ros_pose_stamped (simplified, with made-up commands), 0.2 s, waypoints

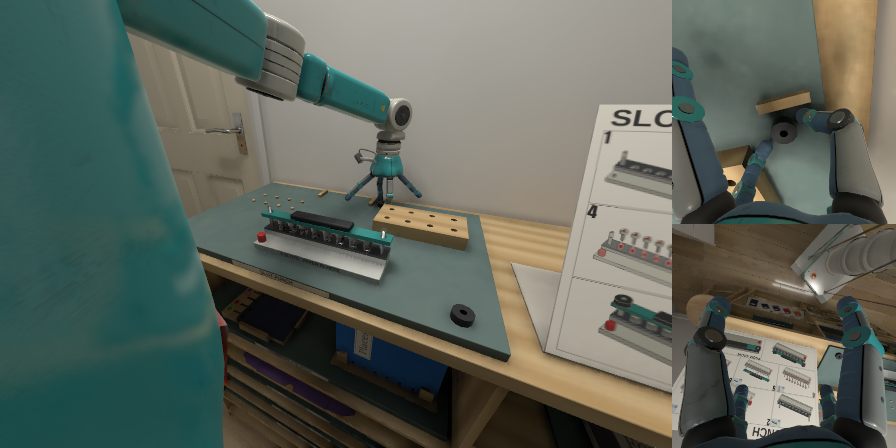R 383 -168 317, 0 0 -100, 0 100 0, 126, tips 0 -73 123, 72 0 123, 0 72 123, -72 0 123. L 564 470 31, 0 0 -100, 50 86 0, 40, tips 0 26 123, 98 0 106, 0 -27 123, -99 0 105. Base. Head 55 28. Camera 129 75 265, 51 72 -47, 82 -57 0
right_pose: {position: {x: 0.3835, y: -0.1675, z: 0.3174}, orientation: {x: 0.000, y: -1.000, z: -0.001, w: 0.002}}
right_gripper: {position: 0.1261}
right_thumb: {thumb_x: 0.0000, thumb_y: -0.0726, thumb_z: 0.1232}
right_index: {index_x: 0.0724, index_y: 0.0000, index_z: 0.1233}
right_middle: {middle_x: 0.0000, middle_y: 0.0724, middle_z: 0.1233}
right_ring: {ring_x: -0.0724, ring_y: 0.0000, ring_z: 0.1233}
left_pose: {position: {x: 0.5640, y: 0.4702, z: 0.0307}, orientation: {x: 0.261, y: 0.965, z: -0.002, w: 0.002}}
left_gripper: {position: 0.0396}
left_thumb: {thumb_x: 0.0000, thumb_y: 0.0262, thumb_z: 0.1229}
left_index: {index_x: 0.0983, index_y: 0.0000, index_z: 0.1062}
left_middle: {middle_x: 0.0000, middle_y: -0.0269, middle_z: 0.1232}
left_ring: {ring_x: -0.0994, ring_y: 0.0000, ring_z: 0.1055}
base: {forward: 0.0000, left: 0.0000, turn_left: 0.000}
head: {pan: 0.960, tilt: 0.488}

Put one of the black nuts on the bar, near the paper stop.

right_pose: {position: {x: 0.3834, y: -0.1675, z: 0.3174}, orientation: {x: 0.000, y: -1.000, z: -0.001, w: 0.002}}
left_pose: {position: {x: 0.5641, y: 0.4703, z: 0.0311}, orientation: {x: 0.261, y: 0.965, z: -0.002, w: 0.002}}
left_gripper: {position: 0.0360}
left_thumb: {thumb_x: 0.0000, thumb_y: 0.0222, thumb_z: 0.1239}
left_index: {index_x: 0.0983, index_y: 0.0000, index_z: 0.1063}
left_middle: {middle_x: 0.0000, middle_y: -0.0249, middle_z: 0.1242}
left_ring: {ring_x: -0.1012, ring_y: 0.0000, ring_z: 0.1036}
base: {forward: 0.0000, left: 0.0001, turn_left: 0.000}
head: {pan: 0.958, tilt: 0.488}
